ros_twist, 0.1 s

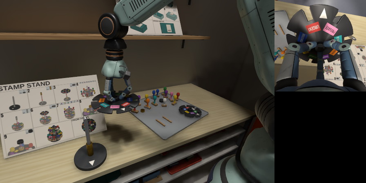R 440 198 248, 0 1 -100, 61 79 1, 24, tips 0 -19 144, 17 9 144, -19 11 145. Base. Camera 21 451 493, 69 -60 -41, -65 -76 3

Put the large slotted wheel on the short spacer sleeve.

twist: {linear: {x: 0.019, y: 0.252, z: 0.034}, angular: {x: 0.01, y: 0.02, z: -0.11}}
gripper: {position: 0.009}
thumb: {thumb_x: 0.000, thumb_y: 0.000, thumb_z: 0.000}
index: {index_x: 0.000, index_y: 0.000, index_z: 0.000}
middle: {middle_x: 0.000, middle_y: 0.000, middle_z: 0.000}
cmd_vel: {linear: {x: 0.000, y: 0.000}, angular: {z: 0.00}}
